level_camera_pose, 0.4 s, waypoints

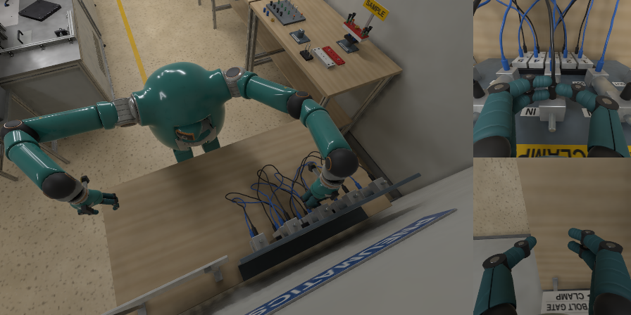R -477 798 204, 0 100 -1, 92 0 40, 50, tips 0 -34 146, 12 33 147, -12 33 147. L 278 695 204, 5 99 -12, 93 0 37, 5, tips 0 13 129, 12 -8 130, -12 -11 131. Base. Camera 974, 2 88 47, 100 -2 0
R381700301500600499592500540050t500500500i500500500m500500500 L569674301505599488593500537005t500500500i500500500m500500500 B500500500

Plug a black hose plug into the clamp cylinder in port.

L569673301505599488593500537012t500505500i500492500m500494499
